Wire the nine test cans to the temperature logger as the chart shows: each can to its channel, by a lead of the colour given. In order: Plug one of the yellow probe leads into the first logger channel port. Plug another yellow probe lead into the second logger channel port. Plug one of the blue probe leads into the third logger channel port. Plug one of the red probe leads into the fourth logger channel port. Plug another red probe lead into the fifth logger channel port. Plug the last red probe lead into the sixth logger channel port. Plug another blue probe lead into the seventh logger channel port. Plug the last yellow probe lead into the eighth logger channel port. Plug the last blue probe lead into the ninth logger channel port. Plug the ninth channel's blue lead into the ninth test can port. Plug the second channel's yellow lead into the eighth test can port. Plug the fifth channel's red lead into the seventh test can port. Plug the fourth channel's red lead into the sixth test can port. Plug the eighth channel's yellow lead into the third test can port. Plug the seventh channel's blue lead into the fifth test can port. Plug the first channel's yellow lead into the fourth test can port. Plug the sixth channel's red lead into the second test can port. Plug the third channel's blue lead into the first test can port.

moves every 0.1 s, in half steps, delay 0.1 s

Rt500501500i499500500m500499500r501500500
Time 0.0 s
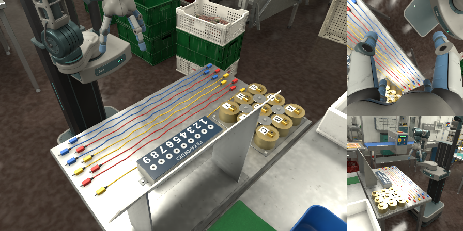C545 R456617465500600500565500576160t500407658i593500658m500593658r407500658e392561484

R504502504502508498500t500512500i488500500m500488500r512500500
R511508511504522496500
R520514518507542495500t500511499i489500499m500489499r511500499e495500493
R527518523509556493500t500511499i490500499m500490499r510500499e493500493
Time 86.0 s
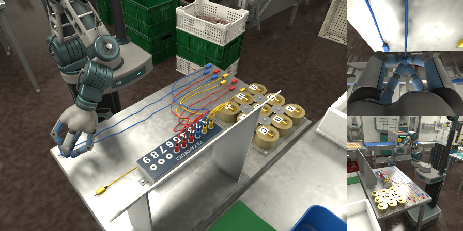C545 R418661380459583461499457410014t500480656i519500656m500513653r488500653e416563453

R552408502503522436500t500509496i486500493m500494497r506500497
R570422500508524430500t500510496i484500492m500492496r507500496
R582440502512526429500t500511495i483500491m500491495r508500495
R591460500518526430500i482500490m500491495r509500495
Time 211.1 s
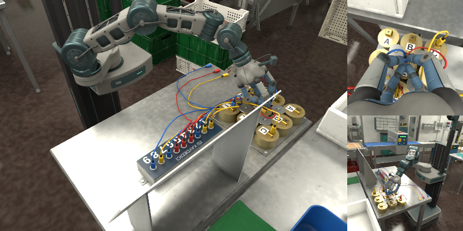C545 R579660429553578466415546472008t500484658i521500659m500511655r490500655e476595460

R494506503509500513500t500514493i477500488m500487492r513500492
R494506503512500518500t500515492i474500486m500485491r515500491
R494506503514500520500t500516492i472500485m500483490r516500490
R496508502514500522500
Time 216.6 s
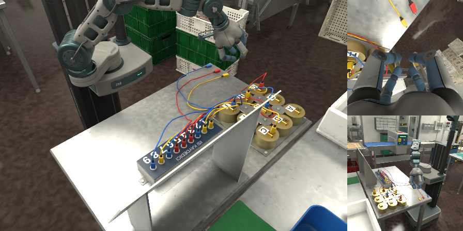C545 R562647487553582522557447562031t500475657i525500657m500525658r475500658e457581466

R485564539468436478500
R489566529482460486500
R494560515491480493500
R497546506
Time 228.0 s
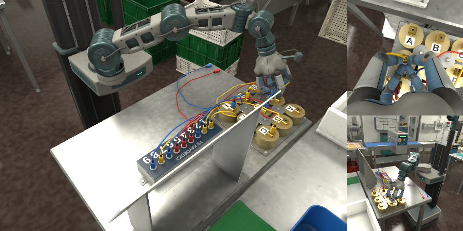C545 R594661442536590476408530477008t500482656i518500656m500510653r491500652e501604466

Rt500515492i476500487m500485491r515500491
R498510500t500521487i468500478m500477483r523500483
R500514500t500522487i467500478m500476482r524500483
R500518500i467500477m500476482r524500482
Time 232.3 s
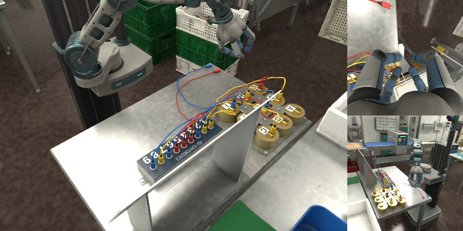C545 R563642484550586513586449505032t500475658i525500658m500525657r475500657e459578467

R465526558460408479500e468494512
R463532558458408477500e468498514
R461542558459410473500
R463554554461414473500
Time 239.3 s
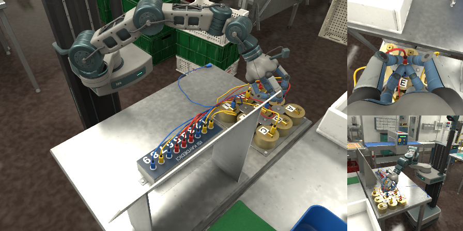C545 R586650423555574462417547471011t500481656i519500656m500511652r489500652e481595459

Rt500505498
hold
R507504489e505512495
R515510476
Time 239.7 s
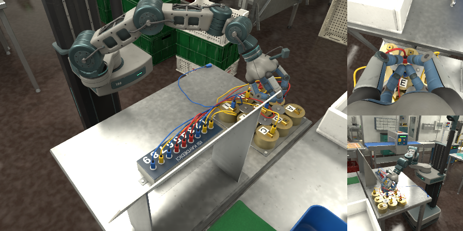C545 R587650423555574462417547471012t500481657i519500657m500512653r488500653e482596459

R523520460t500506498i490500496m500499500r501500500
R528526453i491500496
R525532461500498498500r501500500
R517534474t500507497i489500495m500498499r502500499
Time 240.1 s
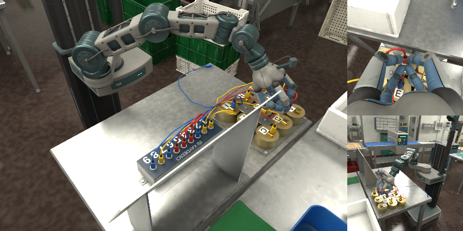C545 R592656414555575463417547471012t500481657i519500657m500512653r488500653e487600454

R508526487t500508496i487500494m500496498r504500498
R503518494t500506498i490500496m500499500r501500500
R500514500
R500510500
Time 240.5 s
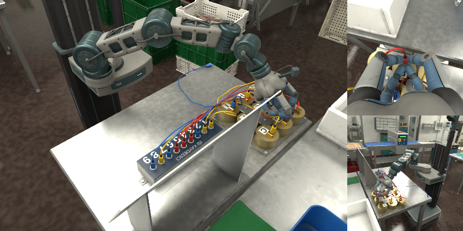C545 R593660413556574463417548471011t500481657i519500657m500512653r488500653e488603453

R500508500t500508496i487500494m500497498r504500498
R500508500t500510495i485500493m500494497r506500497
R498508502503500506500t500511495i482500492m500492496r508500496
R494506503510500515500t500512494i480500490m500491495r509500495
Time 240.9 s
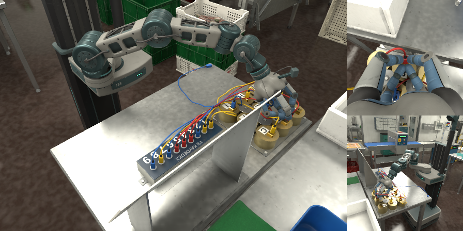C545 R593660413555575463417547471009t500482657i519500657m500510653r489500653e488603453

R496506504514500522500t500513493i478500488m500489494r511500494
R496506504515500526500t500514493i477500487m500489493r512500493
R498508502517500526500
R498510502517500526500
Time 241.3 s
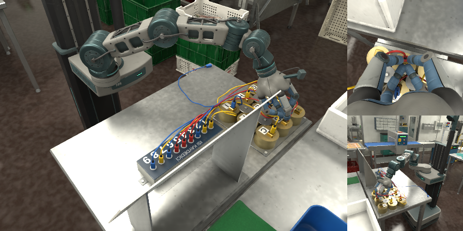C545 R592660413543586471410537476008t500482656i519500657m500509652r490500653e496602451

R498510502512500520500
R498510502
hold
hold
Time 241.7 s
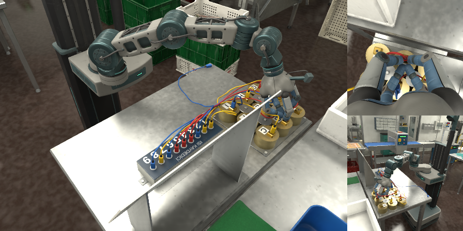C545 R592661414536590475408531477007t500483656i519500657m500509652r490500653e500603451

R498512502
R498514502t500520489i469500480m500481487r520500487
R498518500t500522487i465500476m500477483r524500483
R500522500t500523486i464500475
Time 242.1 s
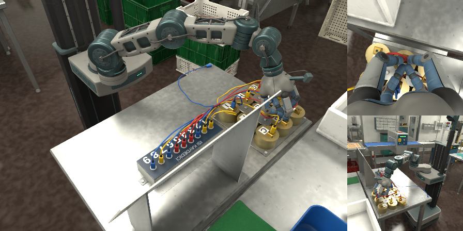C545 R592661414536590475408531477006t500483656i518500657m500509652r491500652e500603451

R498526502m500477483r523500483
R498528502
hold
hold
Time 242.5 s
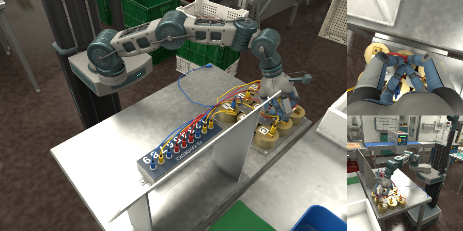C545 R592662414537590475408531477005t500484655i518500657m500508652r491500652e500603451

R500514500t500519489i467500479m500480486r520500486
R500508500t500509495i482500489m500493495r507500495
Rt500496500i500500498m500510503r490500503
R500506500t500492502i506500500m500516505r484500505
Rt500491502i507500501r483500505
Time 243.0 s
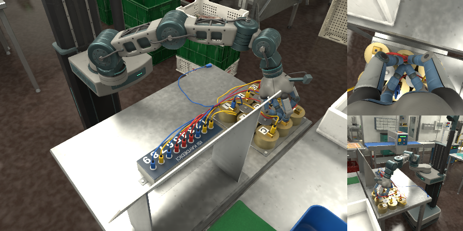C545 R591662414536590475408530477012t500481655i520500656m500513653r487500653e500603451

Rt500493502r486500504
Rt500495502i503500501m500506502r491500503
R498498500t500497501i500500501r494500502
R500496500i499500500m500503501r497500501
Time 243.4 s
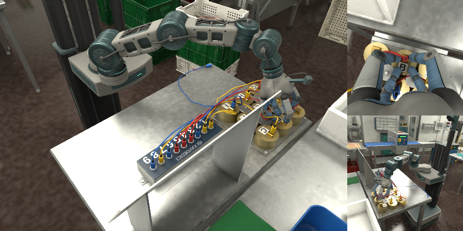C545 R592663414535590476407530477032t500473658i526500657m500525657r471500658e500603451

R500494500t500499500i499500500m500502501r499500500
R500484500t500501500r501500500
R500472502r503500500
R497456510m500499500r504500499
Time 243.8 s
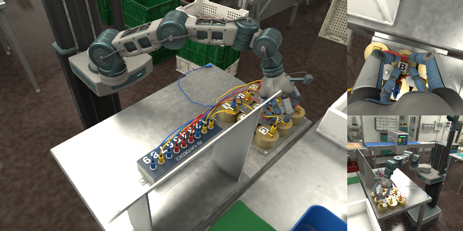C545 R591661413535590476407530478034t500473658i525500658m500527658r470500659e500602451

R490446521500496502500r504500499
R475440541498486504500r504500498
R461444560493472505500
R449452571485442510500t500501500r503500499e436452517
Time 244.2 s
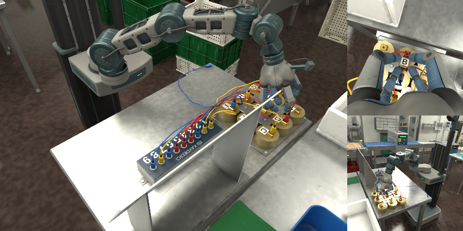C545 R588649420536591477409528471033t500474658i525500658m500526658r474500658e495594455

R445464576476414515500e426458514
R447476576472400515500t500501499e422454511
R451484575470398513500r499500501e430462510
R457486572471398511500
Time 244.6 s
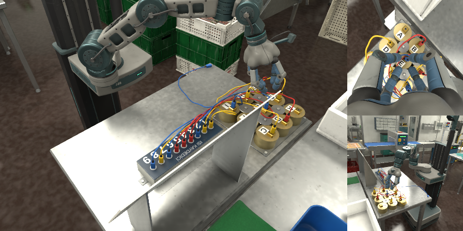C545 R577642436540590483442511419032t500475658i525500658m500526658r476500657e479585458

R460488568469398508500r499500500
R464492568467398506500
R468494569466398502500
R468496571466398500500
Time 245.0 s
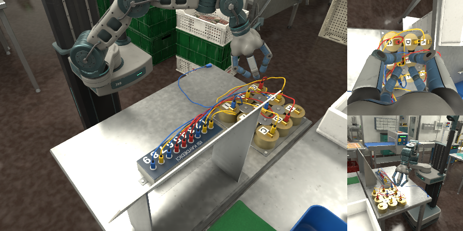C545 R569640451544589493512486402032t500475657i525500658m500526658r475500657e467578460

R468498571464400498500
R469500573462402496500e464488514
R471502577462402494500e464492514
R468504581461402489500e466490516
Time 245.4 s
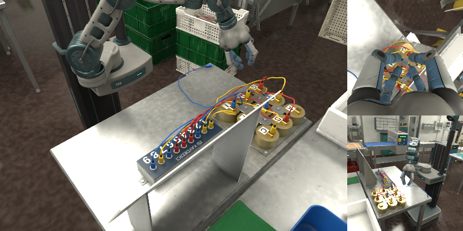C545 R563640467549587502572462442032t500475657i525500658m500526658r475500657e459575463

R468508583459402487500e466490518
R466510587457404485500
R464514588458404483500
R459522592456404481500
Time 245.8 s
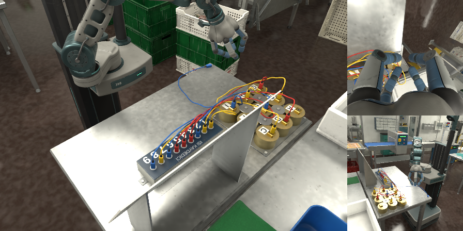C545 R556641485552585512583447515032t500475657i525500658m500526658r475500657e451573467

R455530593456406477500
R452544597455408475500
R453560593457414475500e492488519
R461570572472444483500e510490515
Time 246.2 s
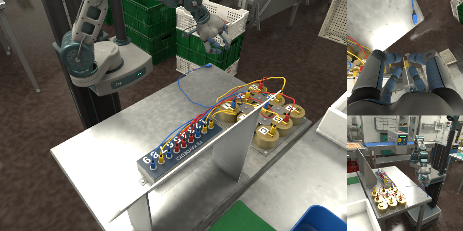C545 R547649505555581521541452578032t500475657i525500658m500526658r475500657e447571472

R475574545489476493500e522500517
R485564524e524508515
R493548511
R498526502
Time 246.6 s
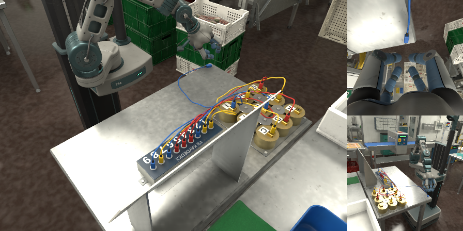C545 R542663514555580524523457588032t500475657i525500658m500526658r475500657e451571475

R498508500
hold
hold
R498516500500512500500
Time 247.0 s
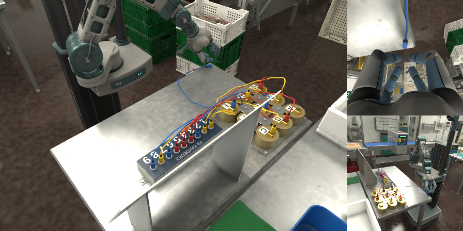C545 R542665514555580524523457587032t500475657i525500658m500526658r475500657e451572475

R496532500500522500500e516504520
R494540501500516500500
R496538498
R494532497
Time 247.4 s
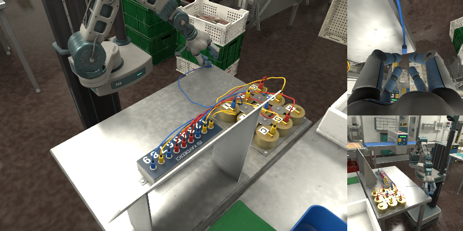C545 R541672514557580519532457584032t500475657i525500658m500526658r475500657e455573478

R496524500
R498516500
R498508500t500505500i494500500m500493499r505500500
R498508500t500510500i489500500m500487499r512500500
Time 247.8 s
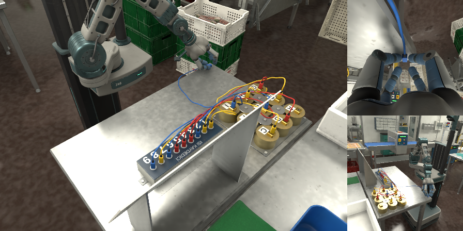C545 R540676514558579519532457584030t500476657i523500657m500525658r475500657e456574479

R500508500t500510501
Rt500500499i498500498m500497498r502500498
Rt500504495i489500492m500493494r506500494
Rt500510492i481500487m500486490r513500490
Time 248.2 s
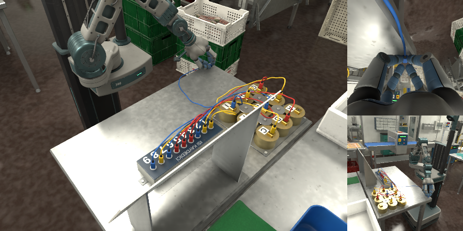C545 R540676514558579519532457584015t500481658i519500658m500515656r484500656e456574479

Rm500486491r514500491
R498504500i482500490r510500494
Rm500492494
Rm500492495
R498504500500500502500
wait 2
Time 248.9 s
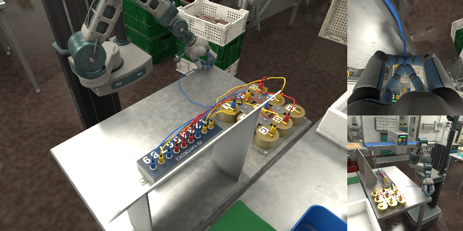C545 R540677514557580518532457585008t500481655i518500656m500509652r489500652e456574479

R498500500
R498498500
R500488500
R500476500t500505498i489500495m500498499r502500499
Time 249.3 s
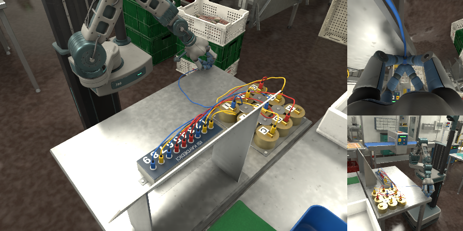C545 R540676514557580518532458585009t500481655i518500656m500509652r489500652e456574479

R500460500t500502499i495500497m500503501r497500501
R502444498500502500500m500503501
R507424493506512503500m500502501
R512410485513526506500i493500497m500499500r501500500
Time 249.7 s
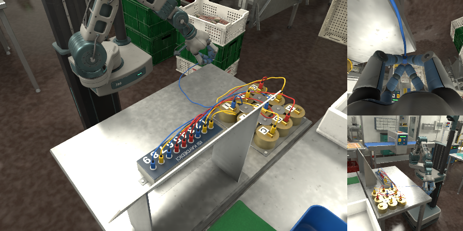C545 R541664513557580518535456583013t500480656i519500656m500512653r486500653e451570476

R522404470527552509500t500506498i490500496m500497499r503500499
R531406455539576511500t500507497i488500494m500495497r506500497
R539420442545588511500t500509496i486500493m500493496r507500496
R544436435547592510500t500510495i484499491m500492495r508500495
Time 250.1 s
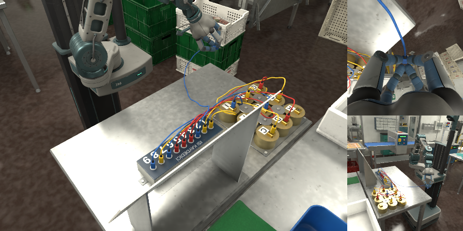C545 R546645504558581510571444543011t500480656i518500656m500510652r489500652e446567472

R546454433548592506500t500511495i482499491m500491495r509500495
R546468431546590503500i483499491r509500495
R547478429546590499500i483499491
R546484431547592497500i483499491
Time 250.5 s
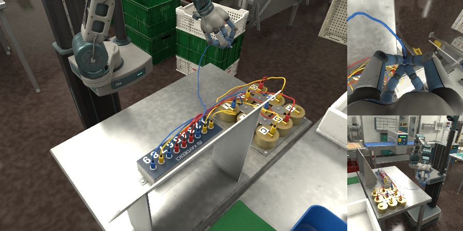C545 R556637489559581499577444471009t500481656i517500656m500509651r489500652e451568471

R544490435547592493500
R543496439547590491500
R543500441548590487500
R545502441548590485500
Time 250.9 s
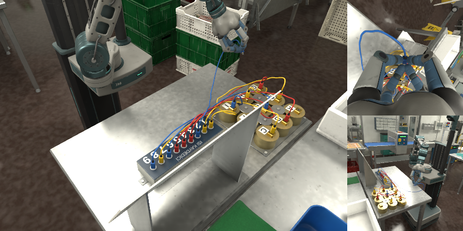C545 R565636476558580488534462414009t500481656i517500656m500509651r489500652e459571471

R547504443546590483500
R549506445546588481500
R551508446545588477500
R555510444545588473500e554538504
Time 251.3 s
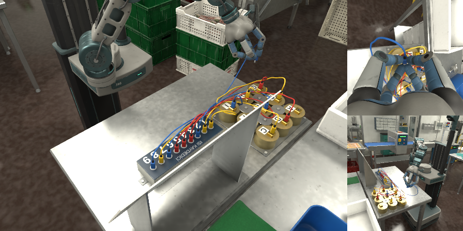C545 R576637463557579477469495405009t500481656i517500656m500509651r489500652e469575471

R559514444546588471500
R563516441546586469500i483499491
R572520438544586467500i483499491
R576524432540580466500i483499491e581562497
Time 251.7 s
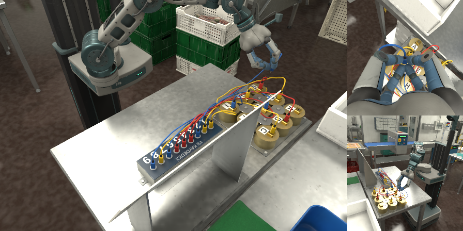C545 R589641450556576467422533447009t500481656i517500656m500509651r489500652e483585471

R568530435525552477500i483499491
R553534440510522487500i483498491
R537534458i483498491
R521532476t500511495i481500490m500491495r510500495
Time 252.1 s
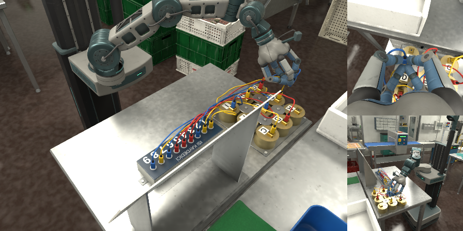C545 R601648438555575462416547472009t500481656i517500656m500509651r489500652e495595468

R509520491
Rt500509496i485500492m500494497r506500497
Rt500505498i491500496m500500501r500500501
Rt500504499i493500497m500502501r498500501
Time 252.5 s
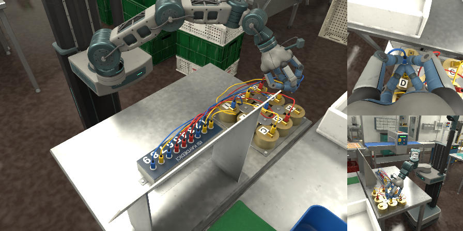C545 R602650437556574462417548471010t500480656i517500656m500510652r489500653e496596467

R500502500
hold
Rm500499500r501500500
hold
R506506487
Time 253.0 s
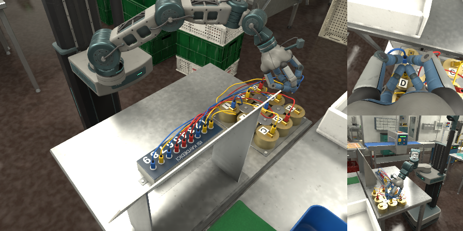C545 R602650437556574462417547471012t500480657i518500656m500512653r488500653e496596467

R515512474502500502500
R523520458504500504500t500506498i490500496m500497499r502500499
R528528453504500504500i491500496m500499499r501500499
R523532460i490500496m500498499r503500499
